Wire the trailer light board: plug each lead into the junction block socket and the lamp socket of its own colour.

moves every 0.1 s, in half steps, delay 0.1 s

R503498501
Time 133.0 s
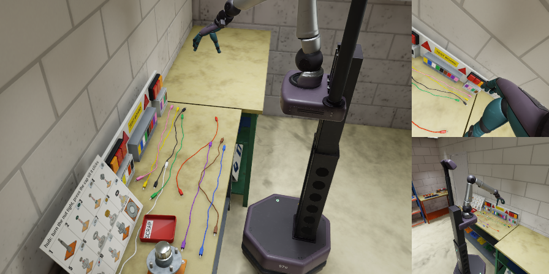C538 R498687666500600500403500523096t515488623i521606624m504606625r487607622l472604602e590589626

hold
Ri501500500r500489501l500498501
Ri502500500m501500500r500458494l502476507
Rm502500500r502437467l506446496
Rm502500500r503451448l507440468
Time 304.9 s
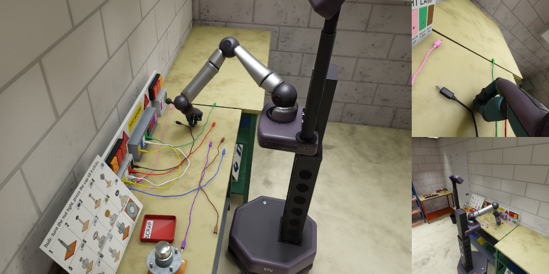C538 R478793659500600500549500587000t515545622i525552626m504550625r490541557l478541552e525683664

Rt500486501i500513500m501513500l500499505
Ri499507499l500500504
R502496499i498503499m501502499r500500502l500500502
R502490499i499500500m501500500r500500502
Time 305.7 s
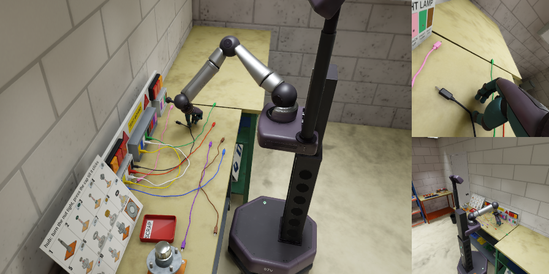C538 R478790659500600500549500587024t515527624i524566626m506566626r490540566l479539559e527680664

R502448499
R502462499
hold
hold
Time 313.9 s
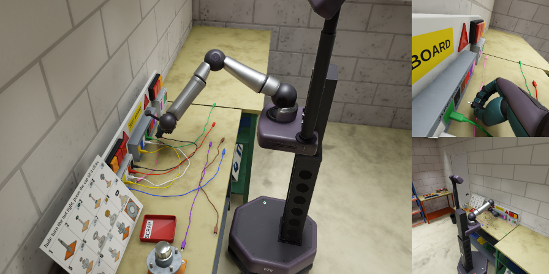C538 R438783622459591511525500597008t514535624i524556625m506559625r490543556l478542551e508686636

R501496502499500498500
R494494502496500488500
R488490504493500476500t504520492i497488495m499492496
R477488506490500461500
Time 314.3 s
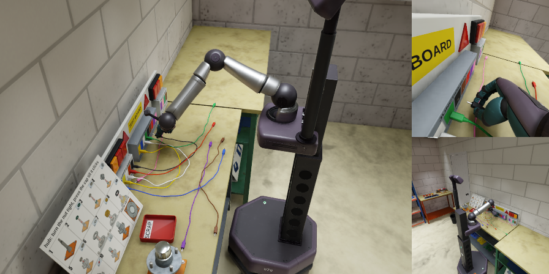C538 R437783623464593509525500597008t515535624i524556625m507559625r490543556l478542551e507686636

R473488507487500453500
R474488508489500456500t504521492
R479492505491500470500t504522492i497487495
R486494505496500483500t504522491m499491496
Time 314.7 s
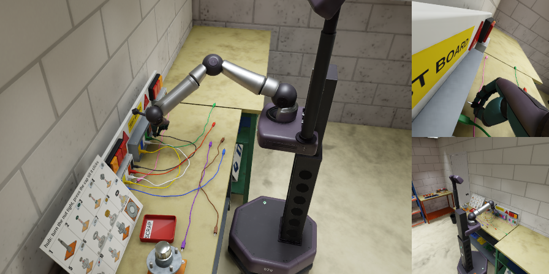C538 R433782623485599504525500597008t515535624i524556625m506559624r490543556l478542551e505691634

R491496504
R493498505
Rt504521492m500492496
hold
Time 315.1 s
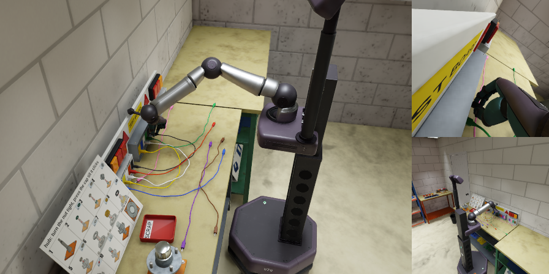C538 R432781624490599503525500597007t515535624i524557625m506559624r490543556l478542551e504694632

R498498501
R498498501t504520493m499492497
R497498502
R495498503
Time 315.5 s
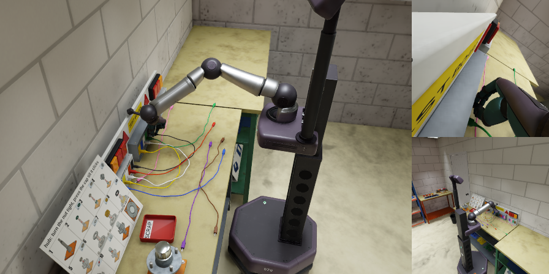C538 R431781624490599503525500597008t515535624i524556625m506559625r490543556l478542551e504694632

R495498503t504519493i498488495m500493497
R495498503t504518493
Rt504517494i497489496m500494497
Rm499494497
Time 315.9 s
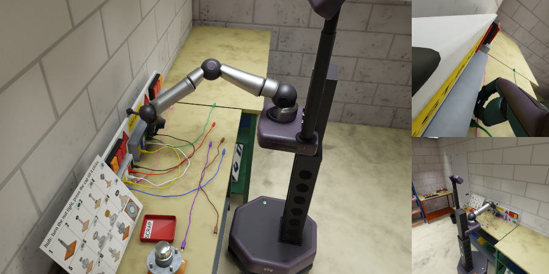C538 R430781624490599503525500597008t514535624i524556625m507559625r490543556l478542551e503695632

hold
hold
R497498502499500503500t506522491i498487494m499491496
R494498502502500506500t508535482i497480490m499485492r500500501
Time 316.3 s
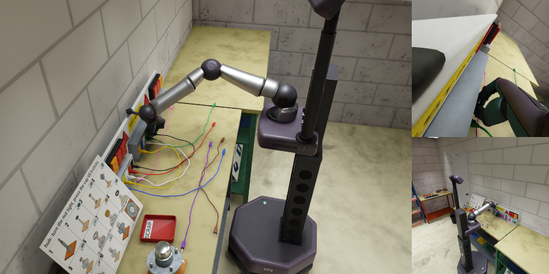C538 R430781624490599503525500597008t514535624i523556625m506559625r490543556l478542551e503695631

R488496504t509541476i496476488m499481490
R483496504501500504500t509542476i496475488m499481490r499500500
R480494506t509541476i496475487
R477494506m498480489
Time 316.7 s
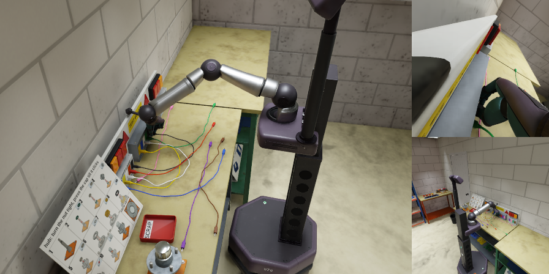C538 R429781624489599503525500597006t513536623i523556625m509558624r489543557l478542551e503696631

Rr500501499
R481494504t509541476i496478489
hold
hold
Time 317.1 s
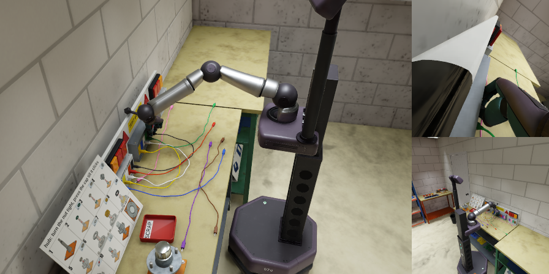C538 R427781625489599503526500597006t508537623i523555625m503559624r490543556l478542551e502697630

hold
R494496502
R497496502t510532485i497483492m503483491
R500496500t503512497i499494498m501494498
R501498502t500499500i500501500m498501500
R503498501t500497500i501503500m496503500
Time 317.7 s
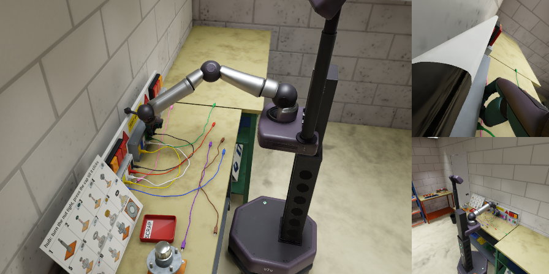C538 R427781625488599503526500597007t507535623i522556625m505559625r490543556l478542551e503696630

Rt501497500i500504500m499504500
Ri500503500m499503500
Rm499501500
R510500500500498500500m499497500
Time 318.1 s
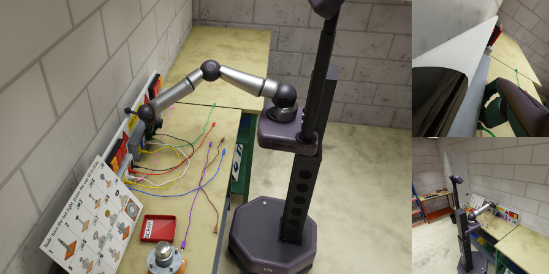C538 R427781625488599503525500597014t507533623i522559625m503563625r490543556l478542551e503696631

R518502497500496500500
R527504493499492503500t502499500i501502500m501498500r500499502l500499501
R532506490499490503500t508504501i501496500m504497500r500497510l501497509
R524504493499492503500m504501500
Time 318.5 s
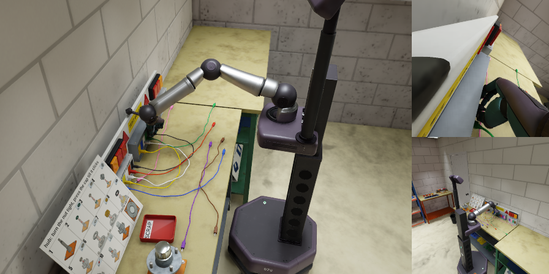C538 R429782624487599503523500597014t508532623i523561625m502561625r490543556l478541551e503695632

Ri500495500
Rt501506498i499495498m501497499
R503498501t502523490i497487494m500488495r500500498l500501498
R500496500t504538480i496479490m499481491r500500497l501500497
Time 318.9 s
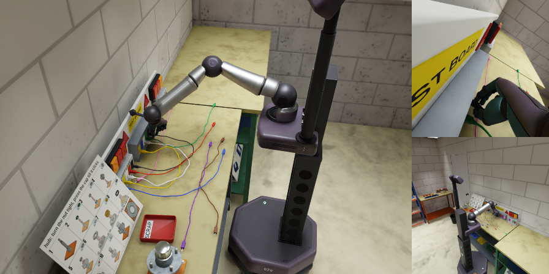C538 R432782623486599503520500598010t515535624i524559626m506560625r490540566l479539560e505692634

R496494501t506541475i496476488m498481489l501500497
R490494500r500500497l501500497
R484492501i495476489r500500497
R480492502t507540476i496475489m497480490l500500498
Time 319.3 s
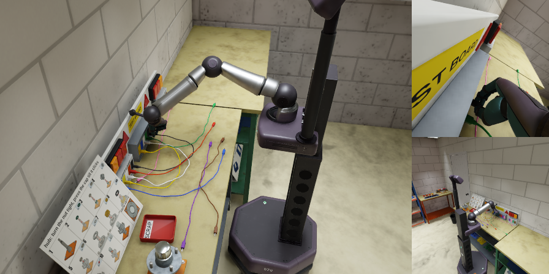C538 R432782623487599503520500598005t515538623i523559625m508557624r490540562l479539556e504693633

R475492503m497480489r500501497l500500498
R476492500
R474492501t507541475i494474487m498479488r500501497l500501498
hold
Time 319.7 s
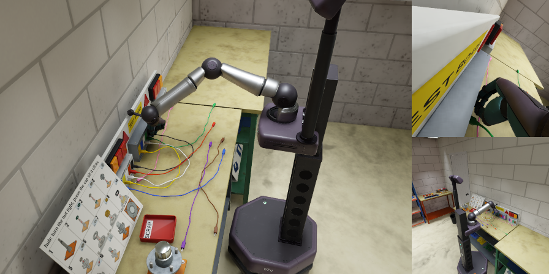C538 R430782623488599503521500598005t514538623i524559626m506557624r490541559l479539553e503695631

hold
Rr500501499l500501499
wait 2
R487492502r500501499l500501499
R494494502
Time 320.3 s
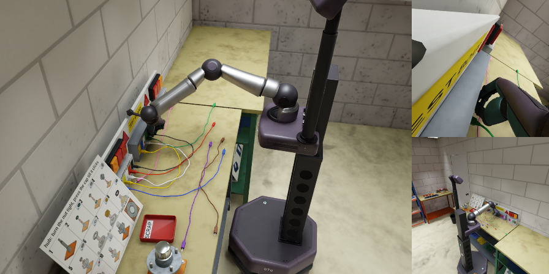C538 R430782623488599503521500598005t512538623i524559626m506557624r490542557l478541551e503695631

R501496502
R507498500t508540477i494475489
Rt506531485i496481492m499485492r500499502l500499501
Rt502509497i498495497m499498498r500499504l501498505
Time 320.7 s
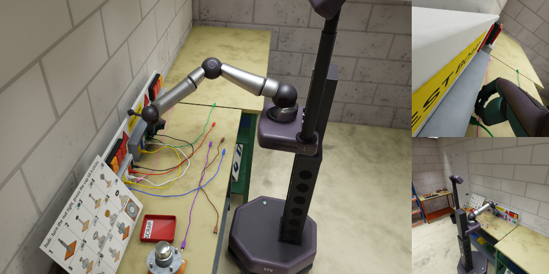C538 R430782623487599503521500598005t514538623i525559626m507557624r490543556l478542551e504694632

R500498500t500493501i498505499m500507501r500498508l500499506
Rt500490501i499507499m500509501l501499507
Rt500489501i499506500m500508501r500499505
R504494502t500494500i499503500m500503500
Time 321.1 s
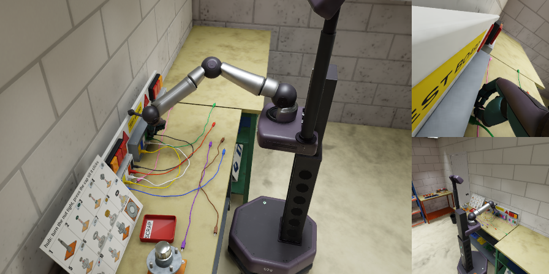C538 R430782623486599503520500598015t515533624i524563625m507563625r490541563l478540557e504693633

R513484501
R526468502500502500500t500497501i500499500
R561454514500514500500t500497501
R595448529500530500500t500500501
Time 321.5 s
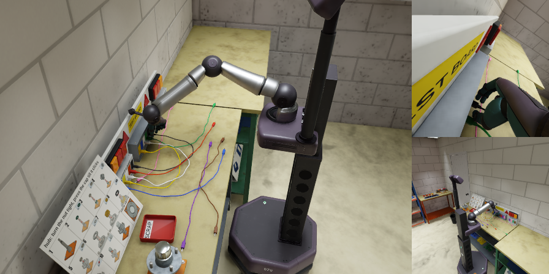C538 R431780623486599503520500598023t515528624i523566625m507566625r490540566l479539559e505691634

R625460547499554498500
R637474558499574498500t500502500
R640488566498590497500
R641494570498598497500
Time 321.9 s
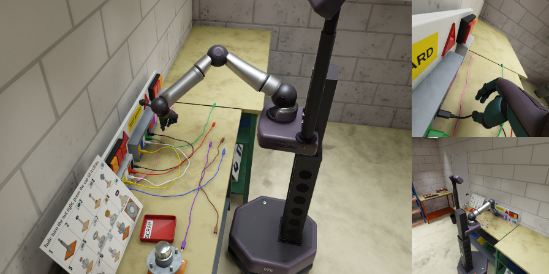C538 R448774629487599505543501590023t515527625i524565625m507566625r490540566l479539559e511682642

R640496573498600497500e553484580
R642498575498600497500
R642498575498600497500
R642502575498602497500
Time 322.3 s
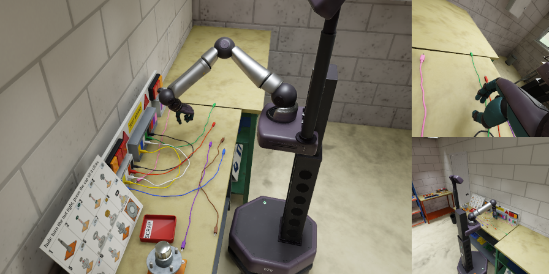C538 R471773640492599510583501555022t515528625i524565625m507566625r490540566l479539559e520678654

R639508572498602497500
R633518569496598498500
R616534559497580499500
R595548546497560499500
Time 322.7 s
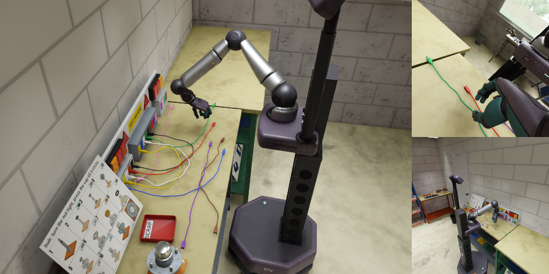C538 R493774652499599511600501503022t515528625i524565625m507566625r490540566l479539559e534674667

R568548531499534498500
R544538518499518498500
R524520510
hold
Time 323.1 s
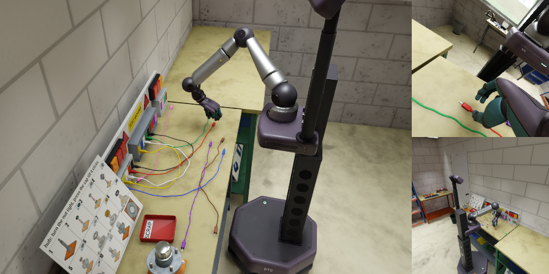C538 R507782659502599510597500476022t515528625i524565625m507566625r490540566l479539559e543675675

hold
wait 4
R501500497
hold
hold
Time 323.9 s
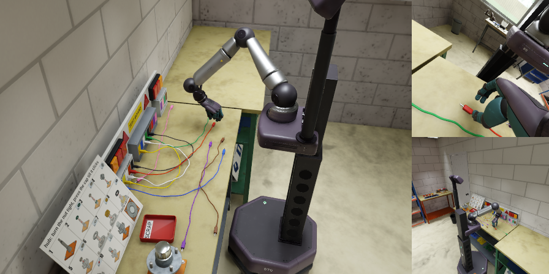C538 R507783659503599510597500475022t515528625i524565625m507566625r490540566l479539559e543675675

hold
hold
R501506502500504500500
R501516504500508500500
R500530507500512500500
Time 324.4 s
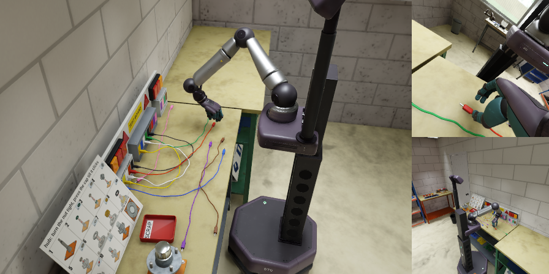C538 R507783659503599510597500474022t515528625i524565625m507566625r490540566l479539559e543675675

R498540508500516500500
R500544507
R501540504501508502500
R501530502
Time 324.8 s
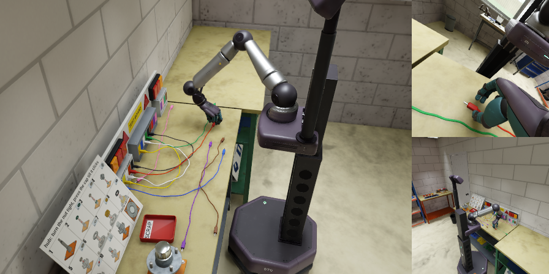C538 R507790660504599510594500467022t515528625i524565625m507566625r490540566l479539559e541681677

R503520501
R502512499
R502506499t500506500i500495500m500495500
R502504499
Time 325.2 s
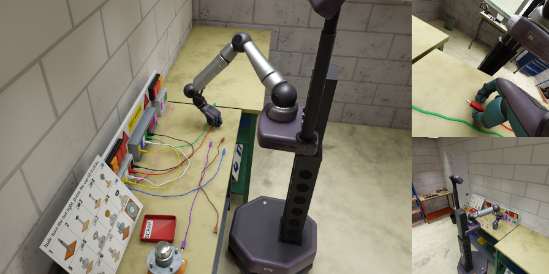C538 R507793660503599510594500466022t515528625i524565625m507566625r490540566l479539559e540682677

Rt500506500i500495500m500495500
R502502499t500505499i500495500m500495500
hold
R500502500t501513496i499495498m499496498r500500499l500500499
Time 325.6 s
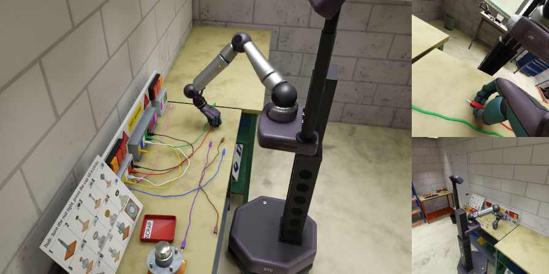C538 R507793660503599510594500466010t515534625i524559626m507560625r490540566l479539559e540683677

Rt503525490i498490495m499491495r500500497l500500497
Rt503527489i498488495m499490495
Rt503524490i498489496r500500497l501501497
Rt503524489i497487495m499489495r500500497
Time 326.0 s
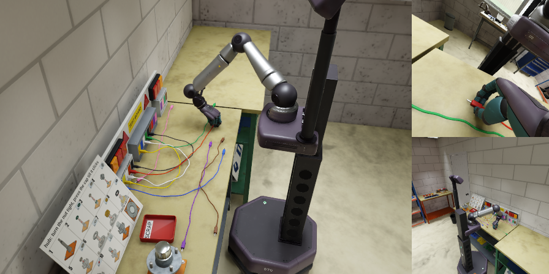C538 R507794660503599510594500466007t515537624i524559625m506560624r490540562l479540556e540683677

Rt503524490l501501498
Rt503523490r500500497l500500498
hold
Ri498488495r500501497l500500498
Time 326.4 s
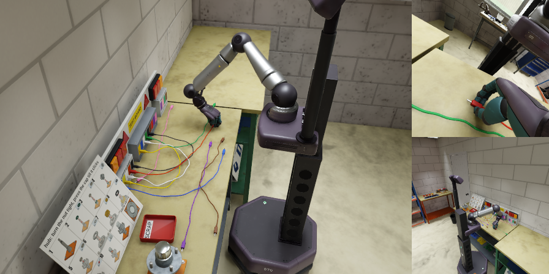C538 R507794661503599510594500466007t515537624i523559625m506559624r490540559l479540554e540683677

hold
hold
R502484499t503523491r499501499l500501499
R498464497500496500500
R486432490504478499500
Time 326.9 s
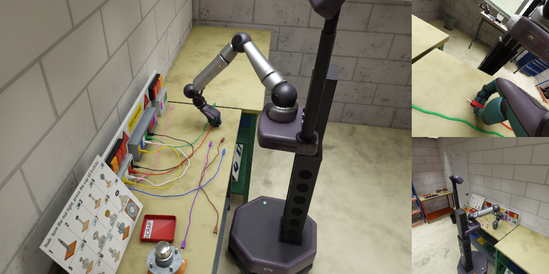C538 R507793660503599510594500466007t515537624i523559625m506559624r490541557l478541552e540683677

R469410483508458497500r500501499l500501499
R447404473513438498500
R432414464516424499500e456458436
R417440458517418500500t503522491i498488496m499490496r500501500
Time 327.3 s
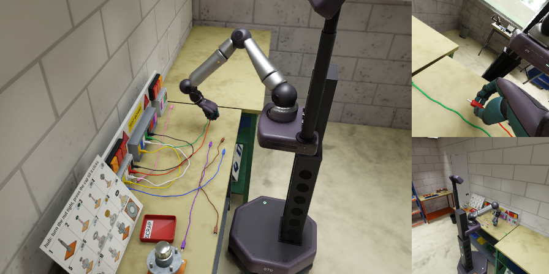C538 R501779658501599515599501490007t515537624i523559625m506559624r490542556l478542551e539675672

R408464454517414503500
R399488453517414503500
R394500452516412506500t503521492
R393508450516412509500t502520492i499488496m500491496
